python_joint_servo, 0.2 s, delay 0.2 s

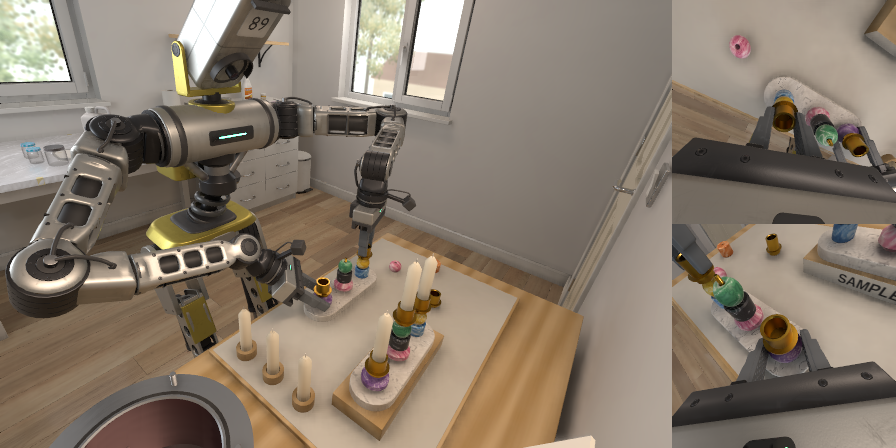R joints 62 43 -97 123 -164 42 57, 409 -5 869, 52 60 -61, 76 -65 0, 45. L joints 94 42 -99 110 -89 83 84, 411 149 933, 0 0 -100, 27 -96 0, 28. Torso joints 411. Base. Camera 782 -468 1372, -53 70 -47, 77 63 7
right.servo_j([1.087, 0.744, -1.689, 2.139, -2.860, 0.727, 0.996])
right.gripper.move(0.045)
left.servo_j([1.643, 0.725, -1.736, 1.915, -1.561, 1.446, 1.461])
left.gripper.move(0.028)
torso.move(0.411)
base.move(0.000, 0.000, 0.000)

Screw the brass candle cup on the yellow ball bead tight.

right.servo_j([1.099, 0.745, -1.688, 2.147, -2.845, 0.736, 0.994])
right.gripper.move(0.035)
left.servo_j([1.666, 0.727, -1.749, 1.920, -1.546, 1.440, 0.631])
left.gripper.move(0.000)
torso.move(0.406)
